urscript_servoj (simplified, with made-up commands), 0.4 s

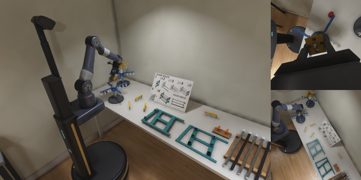R joints -1 36 91 24 67 -128, 458 92 270, -19 38 -91, 89 45 0, 53. Torso joints 567. Base. Camera -579 -1117 960, 66 58 -48, 62 -78 -10
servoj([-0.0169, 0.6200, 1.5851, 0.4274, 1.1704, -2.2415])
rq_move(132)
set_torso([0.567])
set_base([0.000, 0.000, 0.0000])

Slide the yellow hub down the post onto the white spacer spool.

servoj([-0.0176, 0.6335, 1.5941, 0.4312, 1.1482, -2.2506])
rq_move(154)
